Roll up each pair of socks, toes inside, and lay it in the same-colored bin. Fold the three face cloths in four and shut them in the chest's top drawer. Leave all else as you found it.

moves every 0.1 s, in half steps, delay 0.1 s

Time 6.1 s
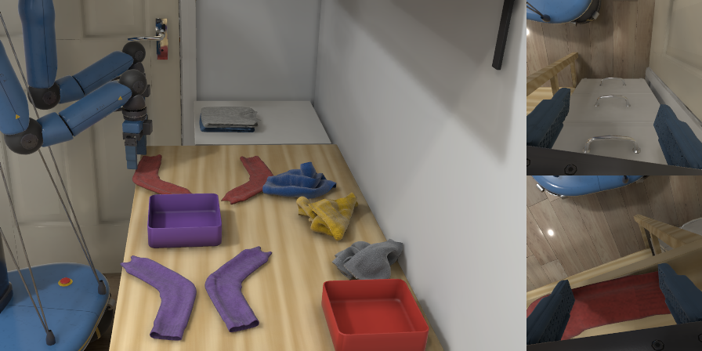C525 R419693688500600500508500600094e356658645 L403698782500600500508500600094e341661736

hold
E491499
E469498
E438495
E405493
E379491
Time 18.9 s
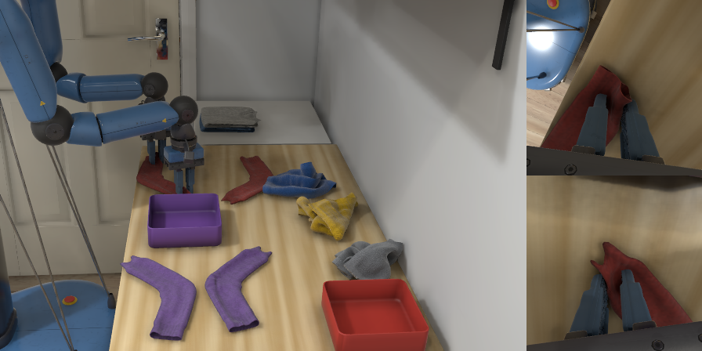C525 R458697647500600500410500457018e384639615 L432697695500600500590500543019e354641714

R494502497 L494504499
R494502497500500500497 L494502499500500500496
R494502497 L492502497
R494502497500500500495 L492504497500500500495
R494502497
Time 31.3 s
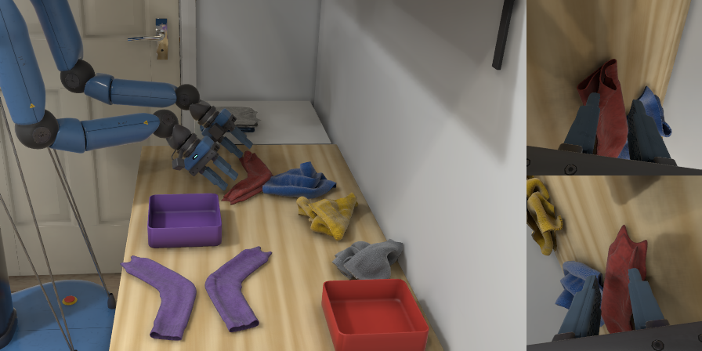C525 R487686646576564488437577510038e374640612 L496686700575565488564424490037e372639713

R465462490500500500505 L463472508500500500505
R464454478 L461474508
R463448466500500500505 L459472510500500500505
R463440452 L457472511
R461434446 L455472511500500498503
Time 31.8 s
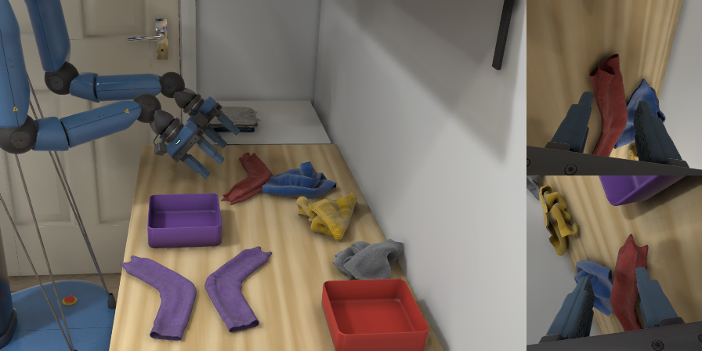C525 R478674640576564488436577510048e366641607 L486679702575565488564424490047e363641713

R467444450 L461476510
R478458461 L471484507500500500500
R490478479 L488492503
R499496494500500500503
R502500500 L502500500
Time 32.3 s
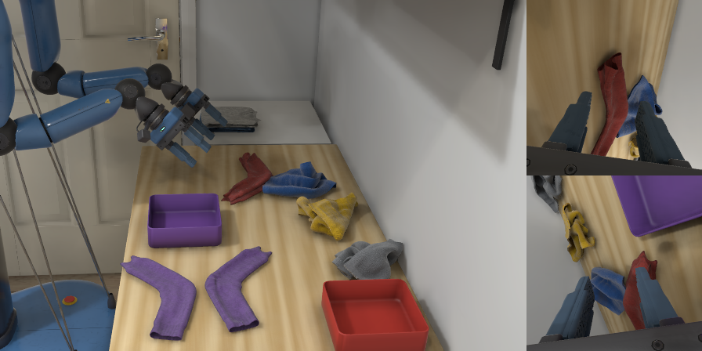C525 R471663630576564488437577510048e356641603 L478674704576564488563423490050e354641714

L500500500
hold
hold
hold
hold
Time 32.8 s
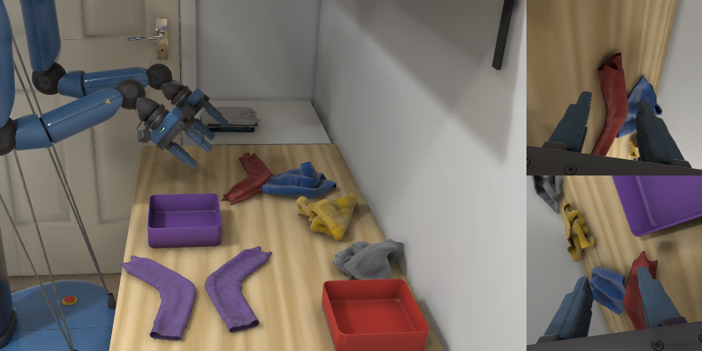C525 R471663630576564488437577510051e356641603 L478674704576564488563423490050e354641714

R503498494502500502500 L500498500490492503500
R503496488505498507505 L498494498477484504503
R504492480507496509500 L498490496465474506500
R505492474509494511503 L497488494457468510504
R505492474511494513500 L499486490453464509500
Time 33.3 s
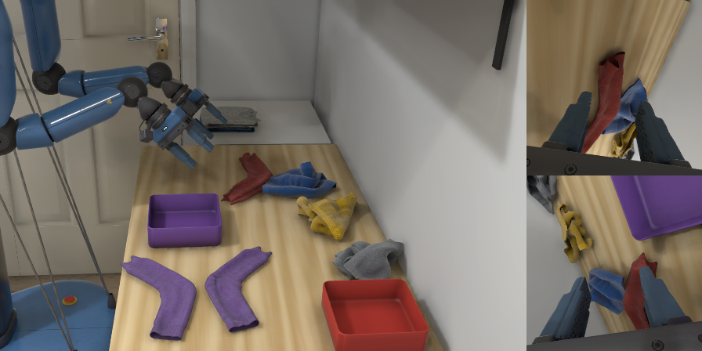C525 R472662627573568493432573512059e357641604 L478673703575565486566427515054e354641714

R507492475511494513504 L499486490451464509500
R507492475511494513500 L499488488451464509500
R506492477511496511503 L499490488451464509504
R506494479511496513500 L501492486451466509500
R506494481511494513504 L502492484451466511500
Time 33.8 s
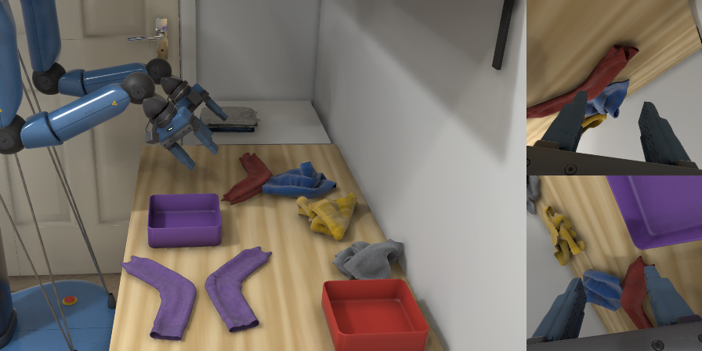C525 R474660620563578506422561515066e363641606 L477670700575563481555456571058e354641714

R506494481509494513500 L502494484451464511500
R508494483509496513500 L502496484453464509503
R508494485511496513500 L500498482452466513500
R508496485513494513503 L500498482452470517500
R508496485511494513500 L502500478450470519500
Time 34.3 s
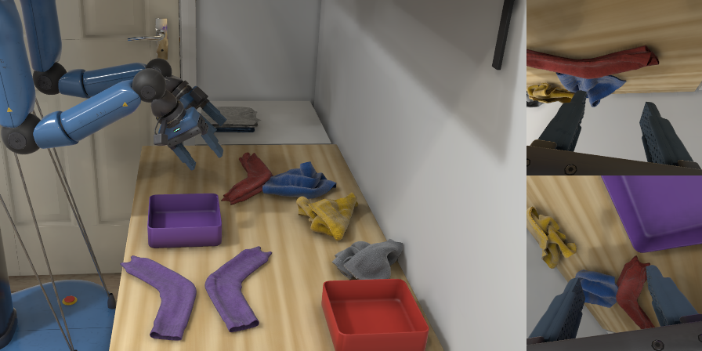C525 R476659615552584517415549517073e372641607 L478669695574563476530501596061e355641714

R510496485511494513500 L503500476450470519504
R512496485511494513500 L503500472452470521500
R511494487511494513504 L503500470452472521500
R511496489513494513500 L503498468450472519500
R511496489513494513500 L503498468450470519503
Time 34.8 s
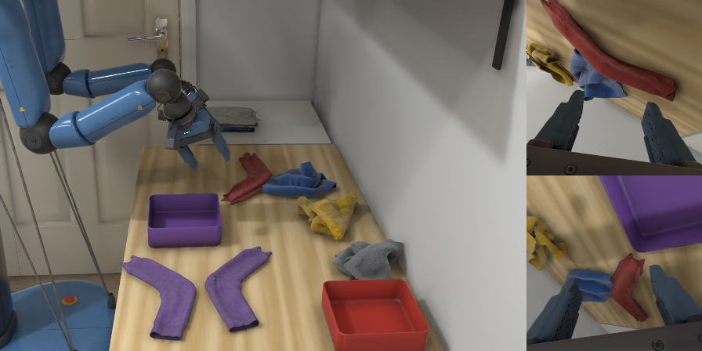C525 R479658611539587529408536516077e384639604 L479669687570563467497549587065e358641713

R509496491511494513500 L505498468452470519500
R509496493511494513503 L506498466452470521500
R509498493511494513500 L506498464450470521500
R506498497511494513500 L506498464450470521504
R504498498511496511500 L506502462453474525500
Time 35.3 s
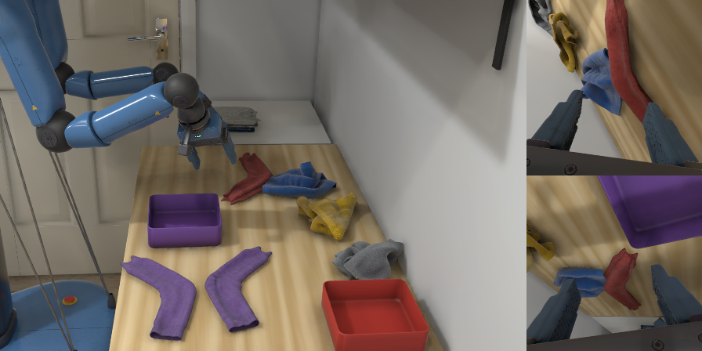C525 R482657609526588541403522514080e394636601 L480668678569559458464579550072e361641713

R504498498509496511504 L508504461456476532500
R504498500509494511500 L511508457456476536500
R504500500509494511500 L513514455456478536504
R502500498509496511500 L513516453456478536500
R502498498509496509504 L515518451456478538500
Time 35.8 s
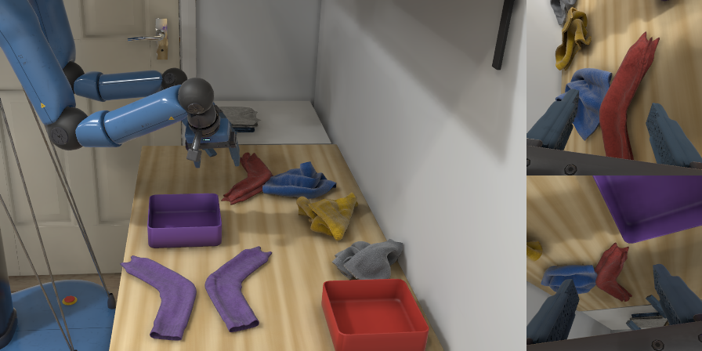C525 R483657609515586550401511511084e401633598 L484672665560560447432573504076e369640711

R500498500509496509500 L515520453458478538500
R502498502509496511500 L513522453458478536504
R500498502507496511500 L511522453458478536500
R498498502507496509500 L509522457458480534500
L506524462467486531500
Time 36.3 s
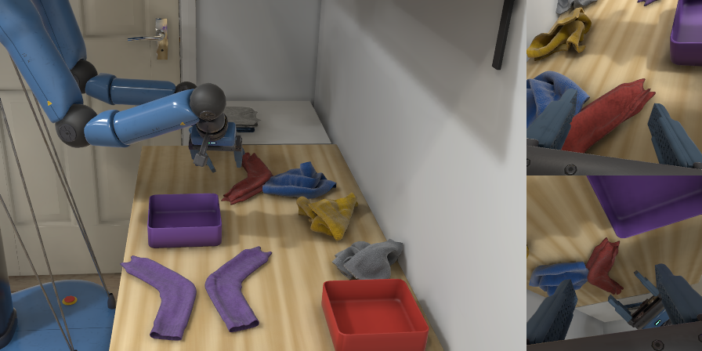C525 R483656609505582557400501507088e406631596 L487678652552555435415538464080e379637708

R500498500502498502503 L504528464477490526500
L504530464481492524500
L502532466481492524500
L503526474486494519500
L502518484491496513500
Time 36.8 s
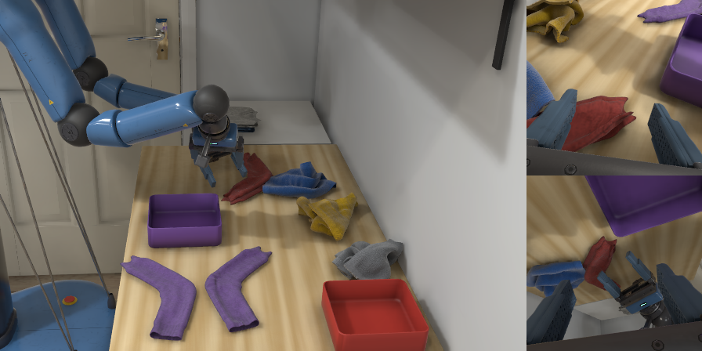C525 R483656609503582557400500506091e407630596 L488686643545553428413510452080e387634705

L499510492
L498502498498500502500
hold
hold
L500506496
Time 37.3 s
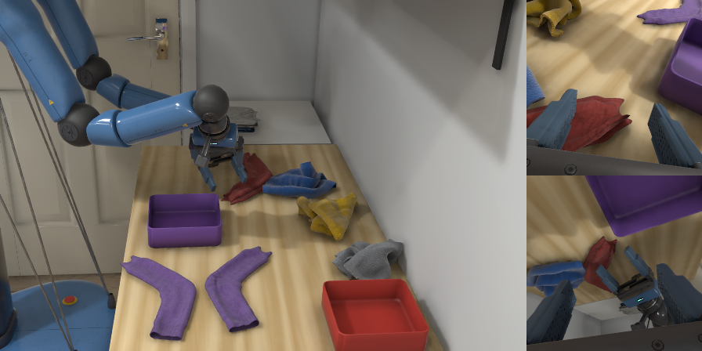C525 R483656609503582557400500506091e407630596 L488687642544553427413506451080e388634704

L499514492
L499518492
L499522492
L501518494
L500514498
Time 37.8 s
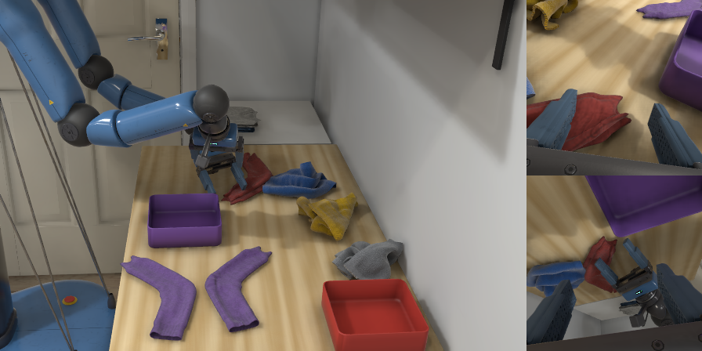C525 R483656609503582557400500506091e407630596 L488692640544553427413506451080e391632703

L500512500
L500510500
L500504500
hold
L500504500
hold
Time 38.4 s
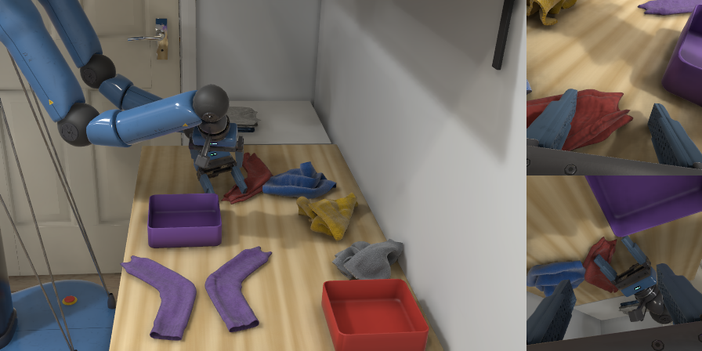C525 R483656609503582557400500506091e407630596 L488694640544552427413506451080e392632703

hold
L500504500502500500492
hold
hold
R500500500
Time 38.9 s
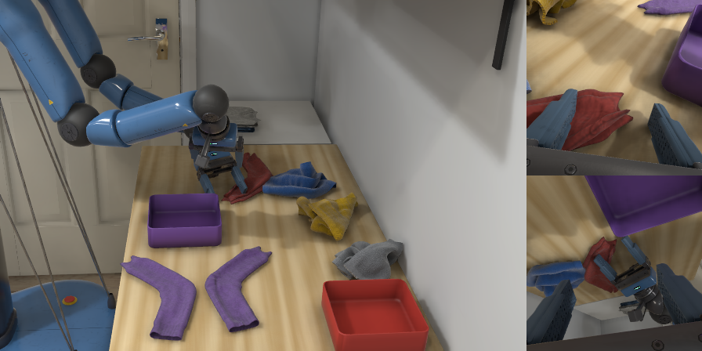C525 R483656609503582557400500506091e406630596 L488694639544553427413505452077e392632703

hold
hold
L502504502502500498492
L504502502
L508502505500498500491
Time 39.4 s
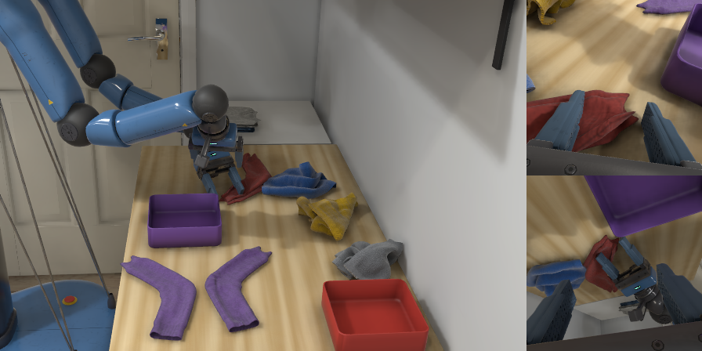C525 R483656609504582557400500506091e406630596 L488694639544553427412506452065e392632703

L509502507
L508502505500500500490
L508502503502500500490
L506502503502500500493
L506502505
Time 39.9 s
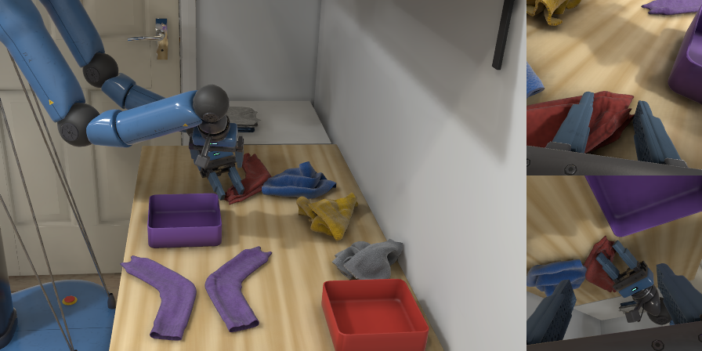C525 R483656609503582557400500506091e406630596 L491694641544553428413506451039e394631703

L506502505500500500490
L506502503500500500490
L504502502500500502494
L506502505
L506502503500500500490
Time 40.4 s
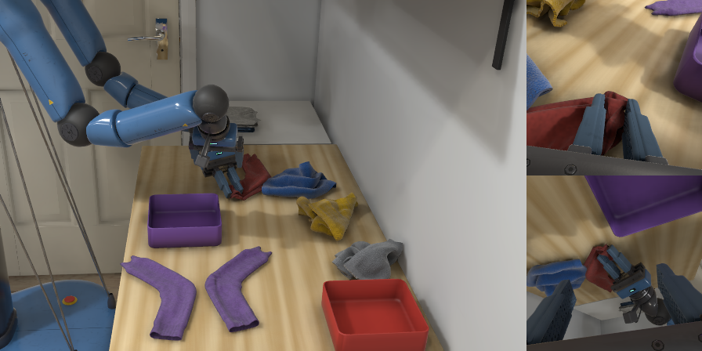C525 R483656609503582557400500506091e406630596 L492694642544553427413506451023e395630703

L506502503500500500490
L506502505500500502494
L506502505
L506502505502500500495
L508502505502500500495
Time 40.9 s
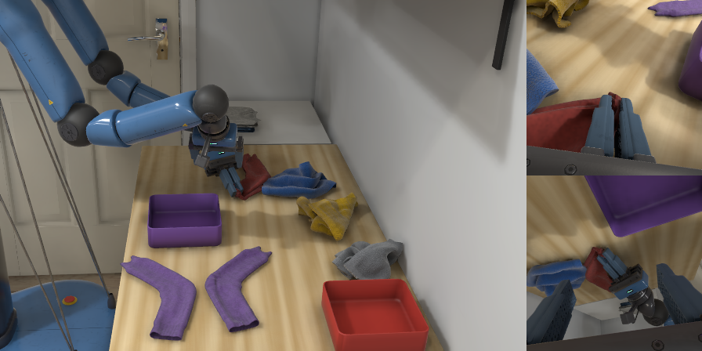C525 R483656609503582557400500506091e406630596 L494694643544553427413506451008e398629703

L508502505
L508502505
L506502503
hold
hold
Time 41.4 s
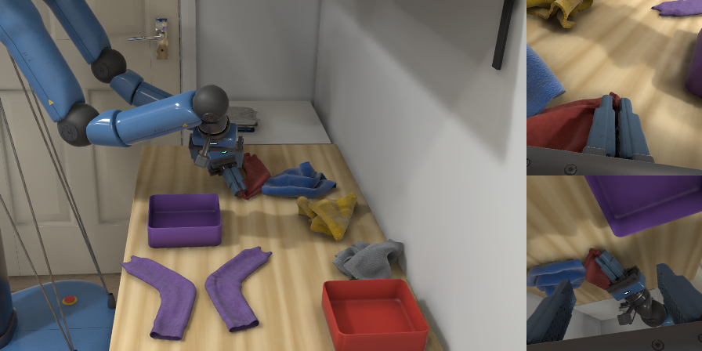C525 R483656609503582557400500506091e406630596 L496694644544553428413507451008e400628703

L500502500
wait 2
L505488507498500498500
L510470515497498492500
L516456520496498485500
L516450522496498479500
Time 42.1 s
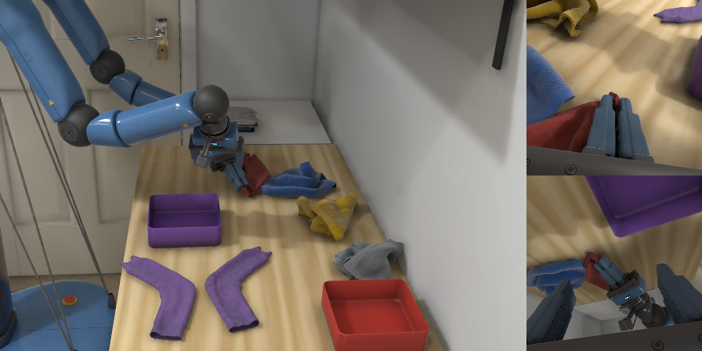C525 R483656609503582557400500506091e406630596 L498689646548549427414511451007e397629705

L514454522501498474500
L508462521505500468500
L506468519510500467500
L508470517512500467500
L506472515510500467500
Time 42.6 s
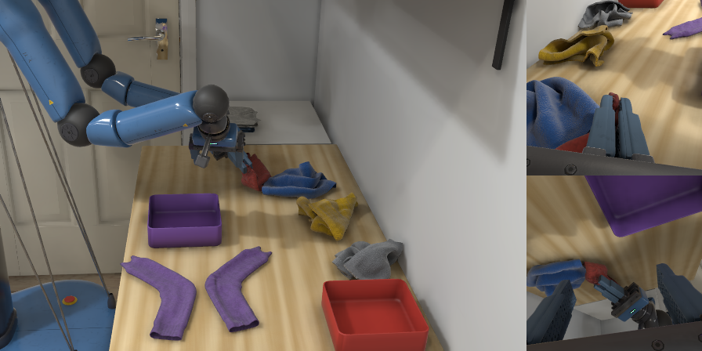C525 R483656609503582557400500506091e406630596 L501678652560538430421538452007e390633707

L504474515510500467500
L503478512510500467500
L503480510512502467500
L503484510514502467500
L503484508514502467500
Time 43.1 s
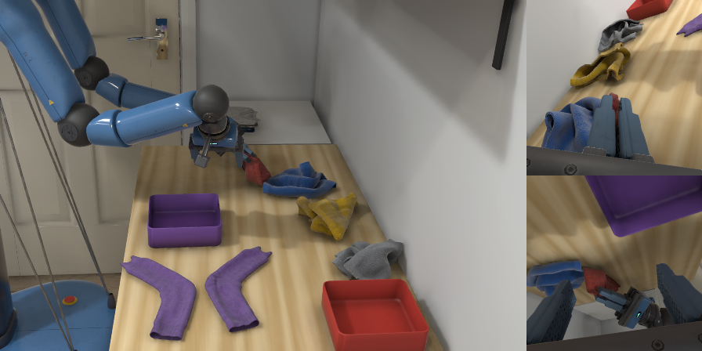C525 R483656609503582557400500506091e406630596 L502672655569524432436565459007e386635708

L501488506517500470500
L499492506523500474500
L499492506525502474500
L501490506525502474500
L501490506525502474500
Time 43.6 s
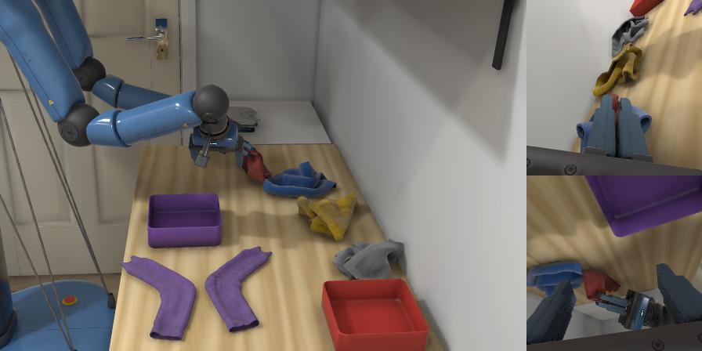C525 R483656609503582557400500506091e406630596 L502670657574520435454584473007e383636709

L502492504525502474500
L500492504523502474500
L499492506523502474500
L499494506525500474500
L502494504525500476500
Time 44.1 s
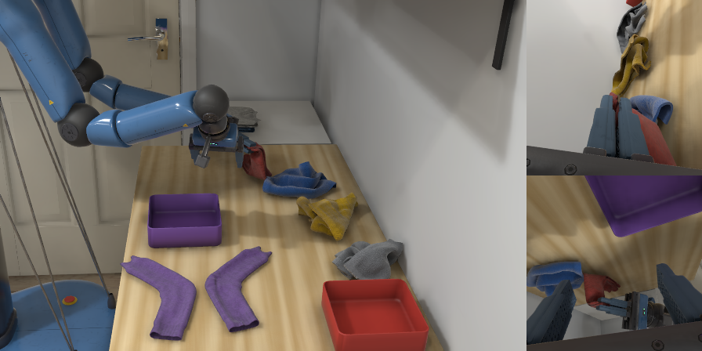C525 R483656609503582557400500506091e406630596 L502668659577516439478598497007e381637709

L500492504525502476500
L502492504525502474500
L502494504525502474500
L500494502525502474500
L500496502523500474500
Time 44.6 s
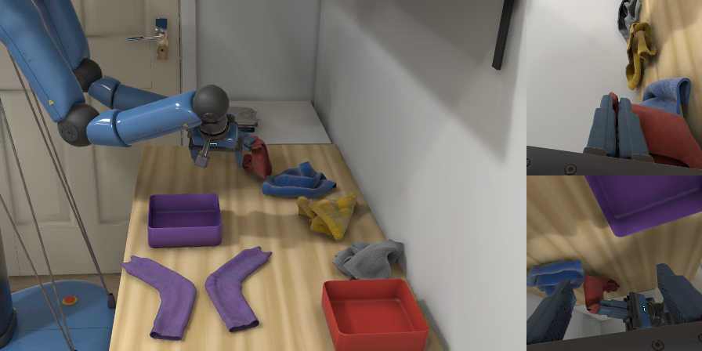C525 R483656609503582557400500506091e406630596 L503666660580511441502598521007e380637709

L500496502523500474500
L500496502525502474500
L500496502525502476500
L500496500520500482500
L500498500514500485500
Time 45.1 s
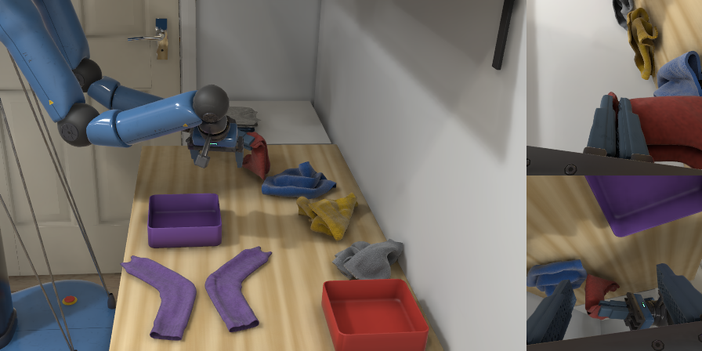C525 R483656609503582557400500506091e406630596 L503665660581506442522589540007e380637709

hold
L500498500502500498500
hold
L498500500
hold
hold
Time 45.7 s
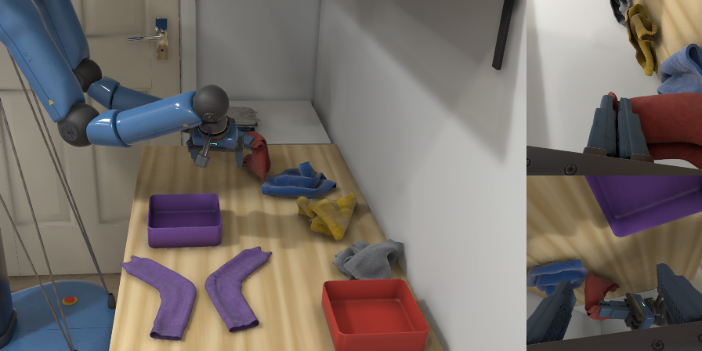C525 R483656609503582557400500506091e406630596 L503665660581505442525587543007e380637709

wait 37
L500500500513502491500
L500500500526502485500
L500500502539502478500
L500500502549502471500
L500500504554502467500
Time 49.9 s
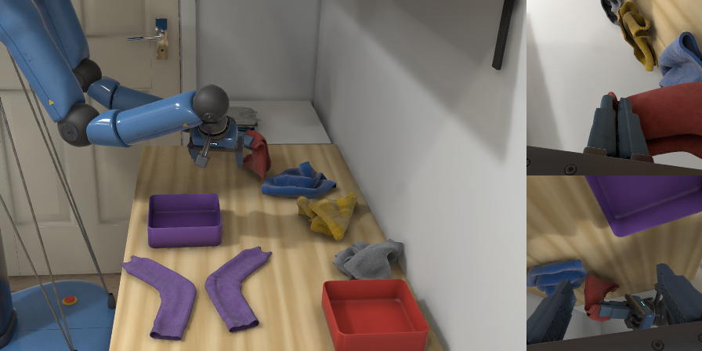C525 R483656609503582557400500506091e406630596 L503666660581508442536571561007e380637709

L500500502554502467500
L500500502554504469500
L500500502554504469500
L500502502554504469500
L498502502554504469500
